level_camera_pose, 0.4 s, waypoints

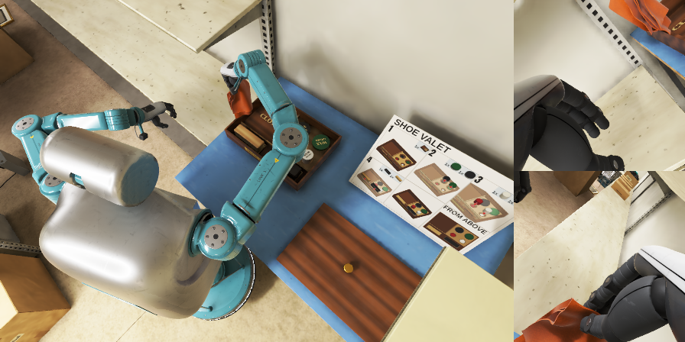R -177 777 696, -7 99 7, -69 -10 72, 1, tips 14 35 125, 21 50 125, 5 51 125. L -453 864 629, 11 98 16, -57 20 -80, 34, tips 15 -22 124, 21 -71 125, 5 -71 125. Base. Camera 987, -10 91 41, 99 11 0
R456694424493599507431490572001t500500500i500500500m500500500 L387716407511598516443520420034t500500500i500500500m500500500 B500500500

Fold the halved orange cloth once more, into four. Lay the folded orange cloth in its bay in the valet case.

R456694424493599507431490572000t502515495i499490496m500496498
